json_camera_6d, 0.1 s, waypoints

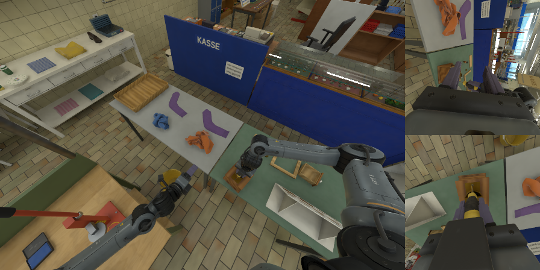R 223 218 781, 0 53 85, -75 -56 35, 30. L -52 181 680, 47 -39 79, 42 -69 -59, 51. Base. Camera 1056, 0 -53 -85
{"right": {"position": [0.223, 0.218, 0.781], "rotation": [-0.663, 0.636, -0.395, -0.749, -0.563, 0.350], "gripper": 0.030}, "left": {"position": [-0.052, 0.181, 0.680], "rotation": [-0.777, -0.610, 0.155, 0.423, -0.688, -0.590], "gripper": 0.051}, "base": [0.000, 0.000, 0.000]}

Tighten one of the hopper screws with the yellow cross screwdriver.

{"right": {"position": [0.224, 0.218, 0.781], "rotation": [-0.025, 0.849, -0.527, -1.000, -0.020, 0.016], "gripper": 0.000}, "left": {"position": [-0.051, 0.181, 0.680], "rotation": [-0.780, -0.607, 0.152, 0.417, -0.685, -0.597], "gripper": 0.052}, "base": [0.000, 0.000, 0.000]}
